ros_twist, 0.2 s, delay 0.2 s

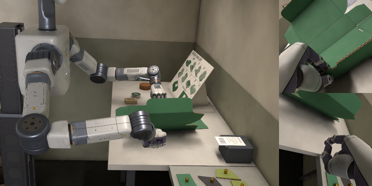R 487 -379 113, 15 12 -98, 41 89 17, 0, tips 32 78 94, 29 110 121, 5 40 64, -10 38 59, -22 38 55. L 565 186 49, 3 -33 -94, -10 94 -33, 0, tips 15 -38 124, 22 -51 126, 5 -51 125, -12 -50 122, -28 -48 109. Base. Camera 348 -1442 745, 7 93 -35, 100 -6 5

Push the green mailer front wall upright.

right_twist: {linear: {x: 0.000, y: 0.000, z: 0.000}, angular: {x: 0.00, y: 0.00, z: 0.00}}
right_gripper: {position: 0.000}
right_thumb: {thumb_x: 0.000, thumb_y: 0.000, thumb_z: 0.000}
right_index: {index_x: 0.000, index_y: 0.000, index_z: 0.000}
right_middle: {middle_x: 0.000, middle_y: 0.000, middle_z: 0.000}
right_ring: {ring_x: 0.000, ring_y: 0.000, ring_z: 0.000}
right_little: {little_x: 0.000, little_y: 0.000, little_z: 0.000}
left_twist: {linear: {x: -0.074, y: -0.123, z: 0.002}, angular: {x: 0.01, y: 0.00, z: 0.73}}
left_gripper: {position: 0.000}
left_thumb: {thumb_x: 0.000, thumb_y: 0.000, thumb_z: 0.000}
left_index: {index_x: 0.000, index_y: 0.000, index_z: 0.000}
left_middle: {middle_x: 0.000, middle_y: 0.000, middle_z: 0.000}
left_ring: {ring_x: 0.000, ring_y: 0.000, ring_z: 0.000}
left_little: {little_x: 0.000, little_y: 0.000, little_z: 0.000}
cmd_vel: {linear: {x: 0.000, y: 0.000}, angular: {z: 0.00}}
